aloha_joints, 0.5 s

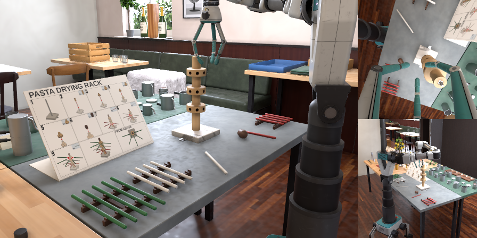R joints 104 60 -89 117 -80 98 -88, 406 -206 322, 0 0 -100, 84 -55 0, 51, tips 0 -32 199, 27 16 200, -28 16 200. Torso joints 367. Base. Camera 172 1029 470, 27 -92 -29, -96 -28 -1
[1.811, 1.039, -1.550, 2.043, -1.392, 1.705, -1.543, 0.29, 0.000, -0.032, 0.199, 0.027, 0.016, 0.200, -0.028, 0.016, 0.200, 0.367, 0.000, 0.000, 0.000]

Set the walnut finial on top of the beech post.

[1.572, 1.230, -1.684, 2.300, -1.681, 1.474, -2.283, 0.29, 0.000, -0.032, 0.199, 0.028, 0.017, 0.200, -0.028, 0.016, 0.199, 0.367, 0.000, 0.000, 0.000]
